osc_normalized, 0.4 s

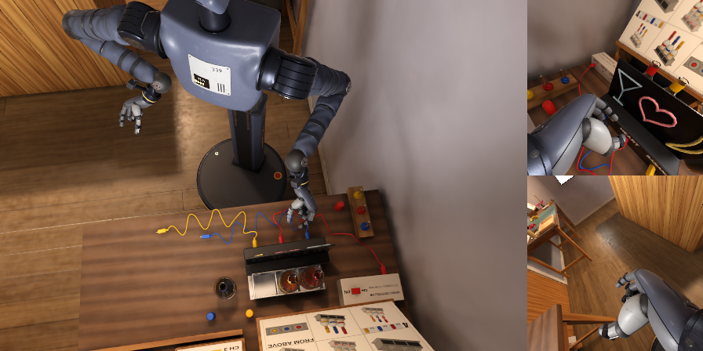R 220 -333 164, 82 3 -57, -20 -92 -35, 53, tips 15 0 124, 15 93 125, 6 43 74, -10 40 66, -22 39 59. L 337 367 157, 72 -19 -67, -6 -98 21, 16, tips 15 -25 124, 15 -69 125, 6 -43 74, -10 -40 66, -21 -40 59. Base. Camera 639 341 1350, -33 -11 -94, -36 93 2

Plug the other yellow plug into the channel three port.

[0.000, 0.000, 0.000, 0.000, 0.000, 0.000, -0.10, 0.000, 0.000, 0.000, 0.000, 0.000, 0.000, 0.000, 0.000, 0.000, 0.000, 0.000, 0.000, 0.000, 0.000, 0.000, 0.286, -0.650, -0.049, 0.129, 0.008, -0.431, 0.67, 0.000, 0.000, 0.000, 0.000, 0.000, 0.000, 0.000, 0.000, 0.000, 0.000, 0.000, 0.000, 0.000, 0.000, 0.000, 0.000, 0.000, 0.000]
